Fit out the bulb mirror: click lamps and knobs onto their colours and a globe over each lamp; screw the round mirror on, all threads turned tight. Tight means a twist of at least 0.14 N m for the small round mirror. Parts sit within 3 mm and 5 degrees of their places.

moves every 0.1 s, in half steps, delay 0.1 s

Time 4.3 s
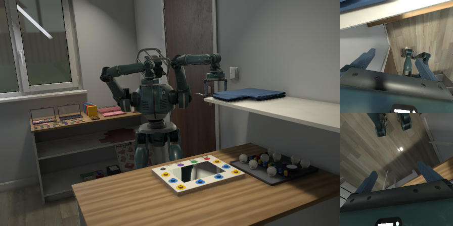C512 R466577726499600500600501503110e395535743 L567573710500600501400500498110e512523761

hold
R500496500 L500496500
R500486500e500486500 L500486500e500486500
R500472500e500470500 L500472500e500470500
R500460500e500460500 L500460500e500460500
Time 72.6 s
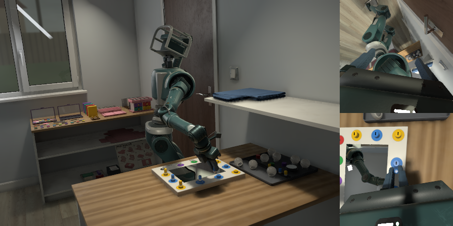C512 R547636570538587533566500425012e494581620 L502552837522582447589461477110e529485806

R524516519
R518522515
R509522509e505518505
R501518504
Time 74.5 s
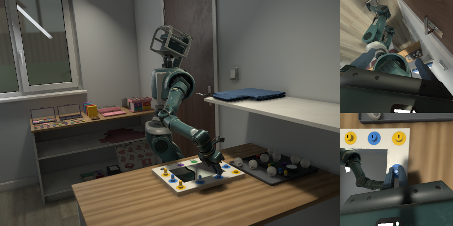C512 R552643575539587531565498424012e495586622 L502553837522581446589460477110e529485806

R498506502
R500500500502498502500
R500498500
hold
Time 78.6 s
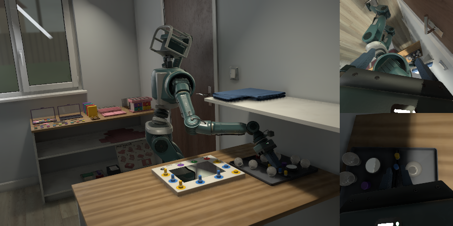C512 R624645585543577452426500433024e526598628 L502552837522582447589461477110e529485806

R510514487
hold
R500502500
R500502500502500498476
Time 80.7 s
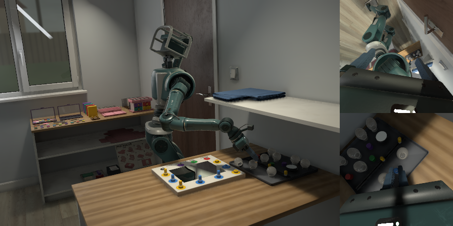C512 R597634589564577491486500401012e493591625 L502552837522582447589461477110e529485806

R425502518502450500500
R425502518500450500500
R425500518500448500500
R423500517500446500500e491506509
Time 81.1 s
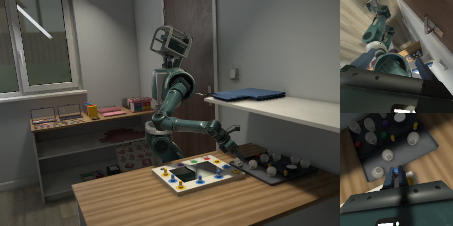C512 R580634593563576516524500403012e485591628 L502552837522582447589461477110e529485806

R425500518500450502500e497512510
R431502517500454502500e497502504
R452510513500466500500
R474518511502480500500
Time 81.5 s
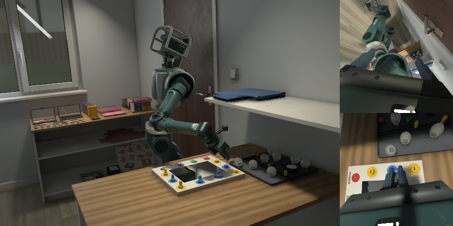C512 R563634597552576538559500419012e482592630 L502552837522582447589461477110e529485806

R489514505
R498504500500498502500
R500502500
hold
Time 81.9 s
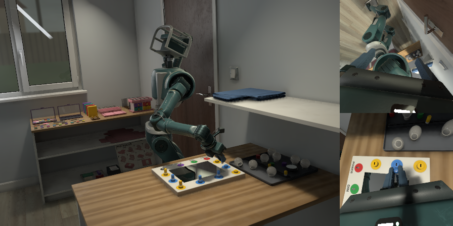C512 R560636598549576543566500425012e483592630 L502552837522581447589461477110e529485806

hold
hold
R511502510
R523506521
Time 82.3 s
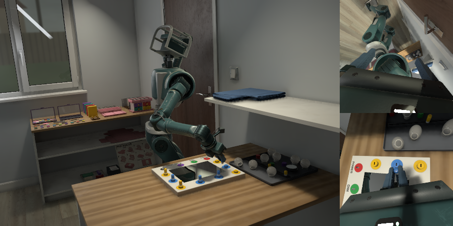C512 R560636598548576543566501425012e483592630 L502552837522582447589461477110e529485806

R525514524
R520520519
R510522512
R503518505
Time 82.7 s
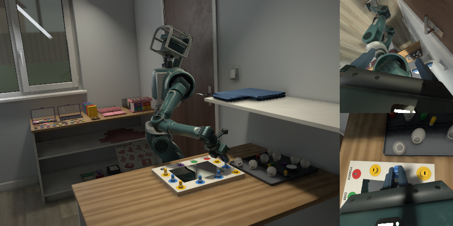C512 R565640603548576543566501425012e484594631 L502552837522582447589461477110e529485806

R500516500498500500500
R500520502
R500510502
hold
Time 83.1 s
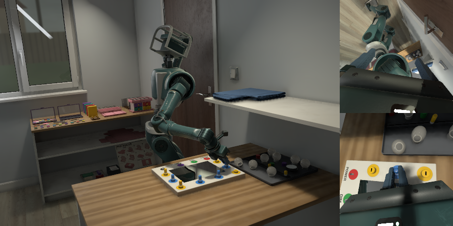C512 R565642603549576542566499424012e484595631 L502552837522581447589461477110e529485806

hold
R500504500
R500498500
R500496500
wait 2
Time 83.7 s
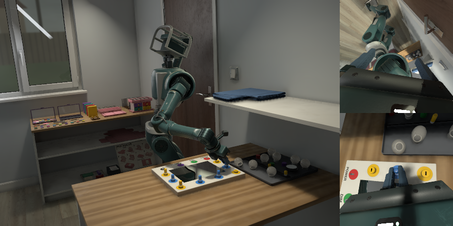C512 R565642603549577542566500425012e484595631 L502552837522582447589461477110e529485806

R500500500
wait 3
R500500500500500500512
hold
hold
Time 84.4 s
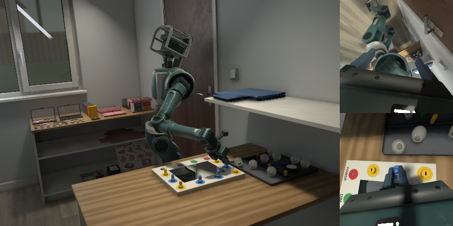C512 R565642603549576542566500425018e484594631 L502552837522582447589461477110e529485806

hold
R500490500
R506468501500502500500
R525456506500512500500
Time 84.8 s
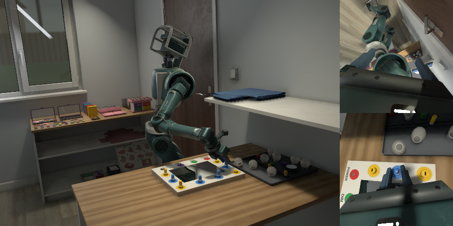C512 R565640603549576542565500424024e484594631 L502552837522582447589461477110e529485806

R565468513500530500500
R596484518500544500500
R610494520500552498500
R611498514500554498500
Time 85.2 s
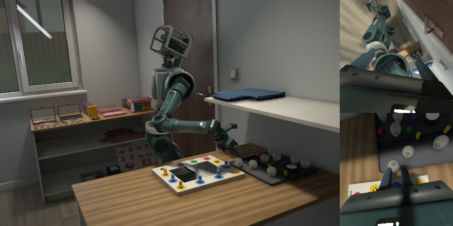C512 R581634606557577529545500411024e485594630 L502552837522582447589461477110e529485806

R607500503498554498500
R599502484498556498500e557506484
R590506462500556498500e567506485
R581510441500554500500e575500484
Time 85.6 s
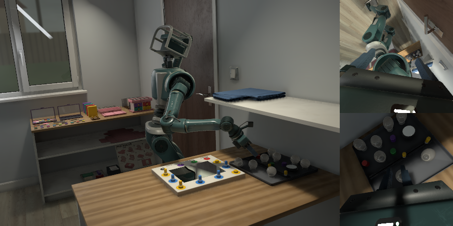C512 R604634605565576503504500400024e495595627 L502552837522581447589461477110e529485806

R576512422498554500500
R569512409498556500500
R564512404498554500500
R554514415498546500500
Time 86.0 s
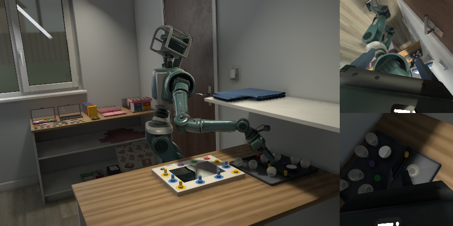C512 R621637588560576477464501407024e513595624 L502552837522581447589461477110e529485806

R537518441498532500500
R519518466498518500500
R506514485500508502500
hold
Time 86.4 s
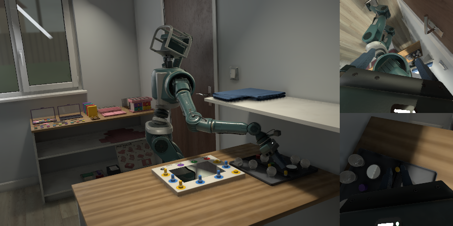C512 R628641577554576465445500416024e528594625 L502552837522581447589461477110e529485806

hold
hold
R500500500
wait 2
R504514499
R508526497
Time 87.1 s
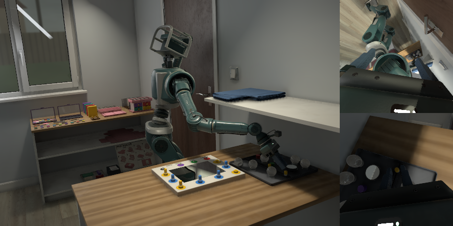C512 R628641577554577465445500416024e529594625 L502552837522582447589461477110e529485806

R509530495
R506528497
R504518499
hold
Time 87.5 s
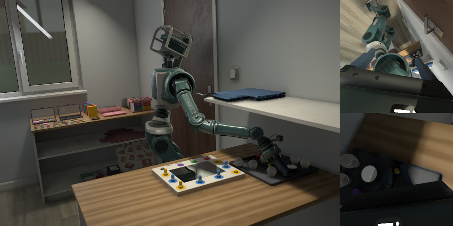C512 R630647576554577465445500416024e533596628 L502552837522582447589461477110e529485806

R500502500
R500502500500500498476
hold
R498500500500500500500
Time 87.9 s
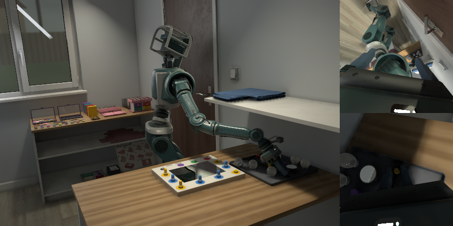C512 R630648576554576465445500416020e533596628 L502552837522582447589461477110e529485806

hold
hold
hold
R500488500
R500476502500498500500
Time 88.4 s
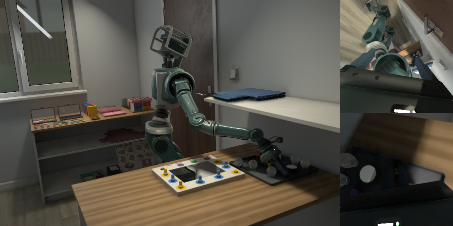C512 R630648576554576465445500416012e533596628 L502552837522582447589461477110e529485806

R489462521500486500500
R474456543500472500500e439486477
R457454559500460500500e420486479
R446456567502450502500e415486484
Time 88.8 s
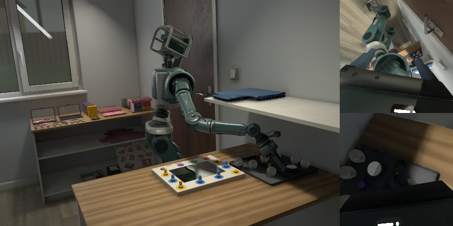C512 R627640580558576470454500411012e525594624 L502552837522582447589461477110e529485806

R434464565502446502500
R423476558502446500500
R412486548502446500500
R405492541500446500500
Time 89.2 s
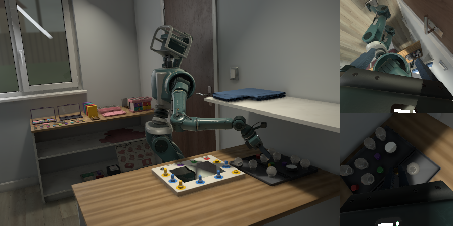C512 R612632594564577494492500400012e507592623 L502552837522582447589461477110e529485806

R398498536500446500500
R394502534502446500500
R394502534502448500500
R392502533502446502500
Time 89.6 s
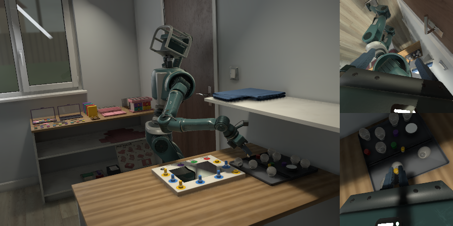C512 R590631602561576520532499405012e491594627 L502552837522582447589461477110e529485806

R390502533502446502500
R390502533502446500500e459498520
R393504531502448500500e470514526
R401508528502452500500e475512523
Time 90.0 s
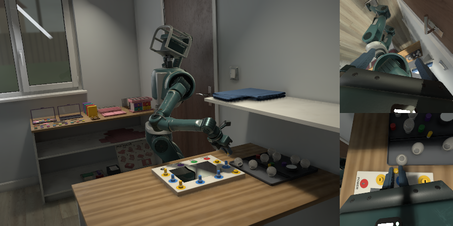C512 R567631609549577542566499425012e480593632 L502552837522582447589461477110e529485806

R436524525502468500500e484506516
R471534518500484502500e492506511
R490524511500494502500
R497510504
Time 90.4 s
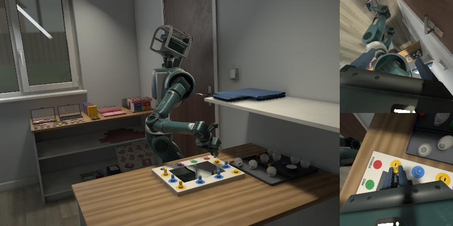C512 R552635615537577553583499444012e477595636 L502552837522582447589461477110e529485806

hold
hold
hold
R508502513
R516506527
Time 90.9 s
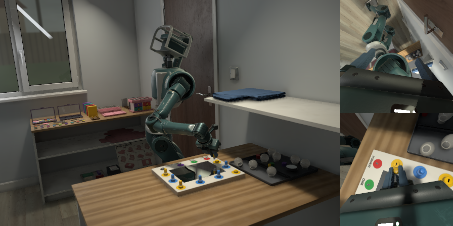C512 R552637615536577553583500444012e476595636 L502552837522582447589461477110e529485806

R520514531
R517520525
R508520513
R501518504
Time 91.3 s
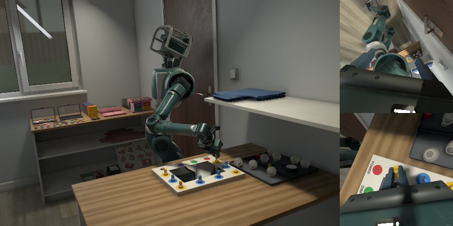C512 R556640621536577553583500444012e477597637 L502552837522582447589461477110e529485806

R500516500
R500514500
hold
hold
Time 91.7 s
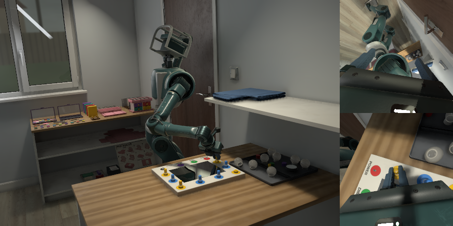C512 R556642621536576553583500444012e477598638 L502552837522581447589461477110e529485806

hold
R498514502498500502500
R496520501
R494526503497500504500
R494532503
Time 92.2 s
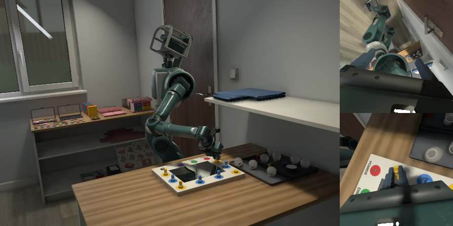C512 R556642621537576553583499444012e477598638 L502552837522581446589461477110e529485806

R494534503497500506500
R494536503
hold
hold
R496522501499500506500
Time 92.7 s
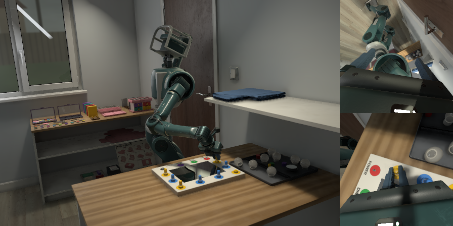C512 R556643621537576553583498444012e477598638 L502553837522581446589460477110e529485806

R498512502499500504500
R498504500500500502500
R500500500502500502500
R500498500
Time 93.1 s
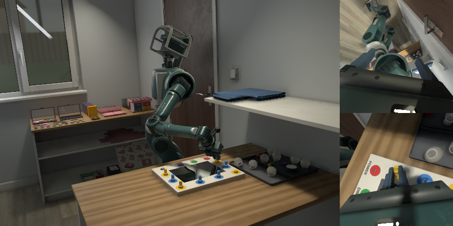C512 R556643621537576553583499444012e477598638 L502552837522582447589461477110e529485806

hold
hold
R500496500500500500511
hold
hold
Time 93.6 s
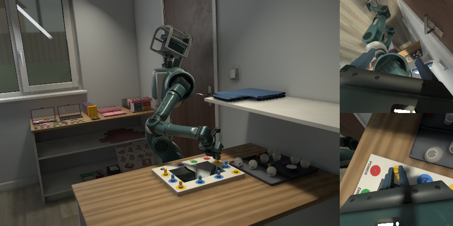C512 R556642621536576553583500444019e477598638 L502552837522582447589461477110e529485806

hold
R500498498
R502482498
R508464499500506500500
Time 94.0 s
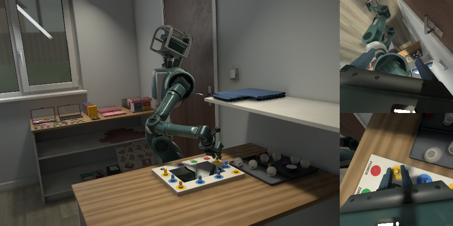C512 R556641621536576553583500444023e477598638 L502552837522582447589461477110e529485806

R533466499498522502500
R557480494495538503500
R572494492495546503500
R572502492495548503500
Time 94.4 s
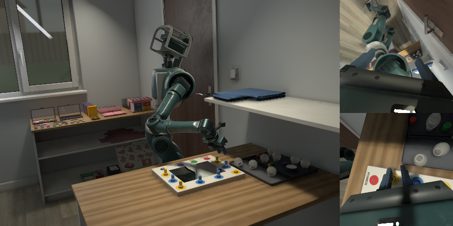C512 R565635620545578543570500428023e477597637 L502552837522582447589461477110e529485806

R572504492498548502500e522522503
R572504490497550504500e528522500
R572506490497550504500
R570506492497550506500
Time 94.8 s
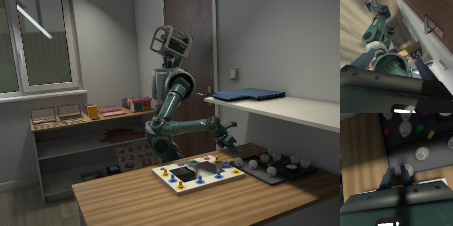C512 R581636618555581523539500408023e483601637 L502552837522582447589461477110e529485806

R568504491499550506500
R568504489499550504500
R564504487499550504500
R561504480499550504500
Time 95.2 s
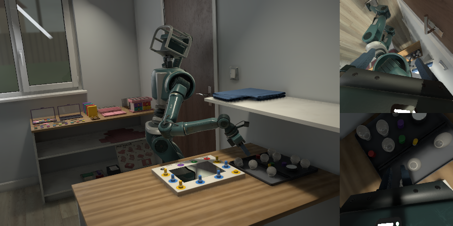C512 R597637616556583501501500400023e493604634 L502552837522582447589461477110e529485806

R555504469499550504500
R548504460501550506500
R541502453501548504500
R534504448501546504500
